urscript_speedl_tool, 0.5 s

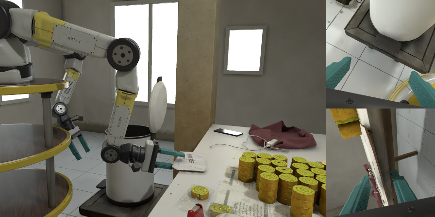R 72 359 918, 97 20 15, -20 98 1, 40. L -416 471 1281, 47 88 -3, -7 0 -100, 110. Camera 965, 0 17 99, 100 -2 0

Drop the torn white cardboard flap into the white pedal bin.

speedl(in_tool([0.001, -0.010, -0.003, 0.16, -0.01, 0.01]), a=5) # right
rq_move(162) # right
speedl(in_tool([0.000, 0.000, 0.000, 0.00, 0.00, 0.00]), a=5) # left
rq_move(0) # left
